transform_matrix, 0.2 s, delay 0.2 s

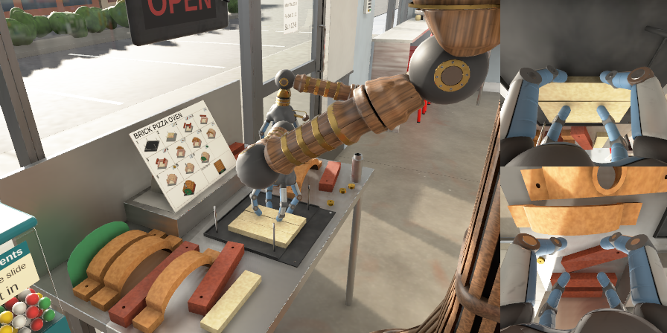R 750 -396 133, 10 0 -99, 70 71 7, 92, tips 0 -56 179, 56 0 179, 0 56 179, -56 0 179. L 582 -30 36, 0 26 -97, -70 -69 -18, 91, tips 0 55 179, 56 1 179, 0 -55 179, -55 0 179. Base. Camera 20 1020 787, 48 -76 -43, -86 -51 -4
right matrix: -0.710 0.696 0.104 0.750 0.700 0.714 0.002 -0.396 -0.072 0.074 -0.995 0.133; gripper: 0.092; thumb: 0.000 -0.056 0.179; index: 0.056 0.000 0.179; middle: 0.000 0.056 0.179; ring: -0.056 0.000 0.179
left matrix: 0.711 -0.703 -0.002 0.582 -0.679 -0.687 0.257 -0.030 -0.182 -0.181 -0.966 0.036; gripper: 0.091; thumb: 0.000 0.055 0.179; index: 0.056 0.001 0.179; middle: 0.000 -0.055 0.179; ring: -0.055 0.000 0.179
base: 0.000 0.000 0.000

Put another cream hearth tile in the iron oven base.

right matrix: -0.710 0.696 0.103 0.750 0.700 0.714 0.001 -0.396 -0.073 0.073 -0.995 0.133; thumb: 0.000 -0.055 0.179
left matrix: 0.711 -0.704 -0.003 0.582 -0.679 -0.687 0.260 -0.028 -0.185 -0.182 -0.966 0.037; thumb: 0.000 0.055 0.180; index: 0.055 -0.001 0.180; middle: -0.001 -0.055 0.179
